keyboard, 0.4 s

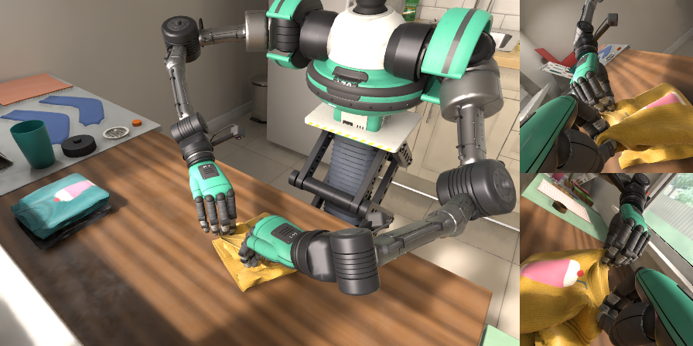R -66 484 500, 14 94 -31, 40 -34 -85, 0, tips 17 47 121, 18 60 126, 4 54 124, -12 51 122, -28 53 109. L 15 462 401, -22 94 26, 63 34 -70, 0, tips 17 -46 121, 19 -61 126, 3 -58 125, -13 -52 122, -28 -54 109. Base. Camera 563, 0 58 82, 100 0 0

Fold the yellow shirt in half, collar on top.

R> a4 f24 w2 L> a7 f13
